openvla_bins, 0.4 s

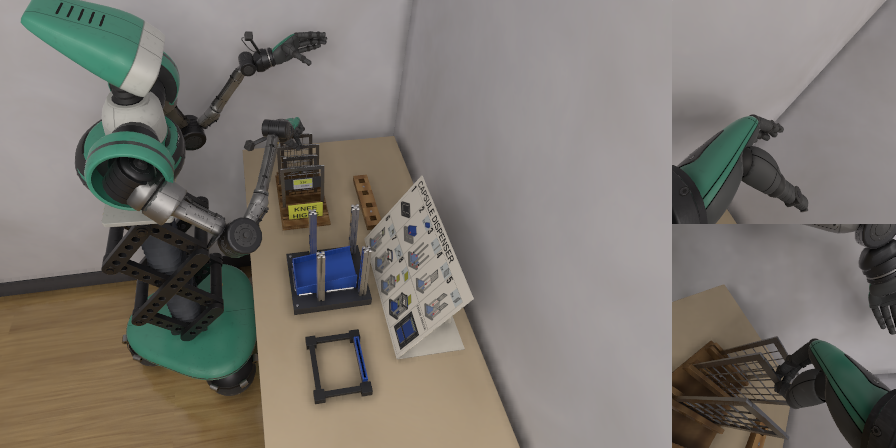R -126 -254 1564, 40 45 80, -23 -80 56, 0, tips 15 40 123, 24 52 126, 6 51 125, -10 41 57, -21 40 52. L -65 -546 1508, 92 29 -25, -37 85 -38, 96, tips 15 12 123, 21 -106 124, 4 -106 125, -13 -107 122, -28 -104 102. Base. Camera 1209, 3 -66 -75

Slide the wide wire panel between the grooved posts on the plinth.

128 116 115 128 128 128 0 128 128 128 128 128 128 128 128 128 127 129 128 128 129 127 128 128 128 128 128 128 255 128 128 128 128 128 128 128 128 128 128 128 128 128 128 128 128 128 128
